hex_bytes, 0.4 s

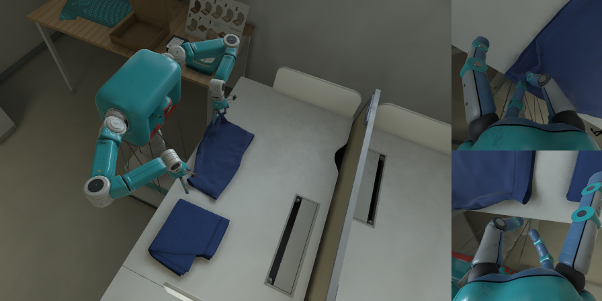R -124 1251 675, 13 97 22, -92 20 -33, 18, tips 0 -16 123, 96 0 108, 0 15 123, -96 0 109. L 65 1329 1116, 16 98 -9, 84 -18 -51, 0, tips 0 3 123, 75 0 122, 0 -6 128, -85 0 117. Base. Camera 1392, 6 84 55, 100 -7 0

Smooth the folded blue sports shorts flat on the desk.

800800800800800800DAF8008008008008008008008008008008008007FF7A786C7A78007BBFFF800800800800800800800800800800800800800800800
